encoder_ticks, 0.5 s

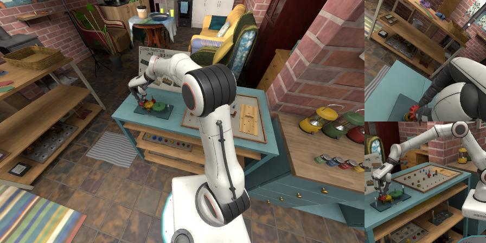R joints -21 26 87 31 49 -82, 658 362 104, 4 9 -100, 44 89 10, 0, tips 20 55 177, 23 79 179, 9 64 92, -14 60 81, -31 58 74. Torso joints 434. Base. Head -6 51. Camera 17 150 645, 62 -6 -78, -10 -100 0
1809,2346,3033,2396,2604,1112,0,20,55,177,23,79,179,9,64,92,-14,60,81,-31,58,74,434,0,0,2048,1983,2632

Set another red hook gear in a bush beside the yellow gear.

1809,2354,3036,2409,2598,1101,0,22,62,175,24,71,176,9,64,92,-14,60,81,-30,58,74,434,0,0,2048,1982,2632
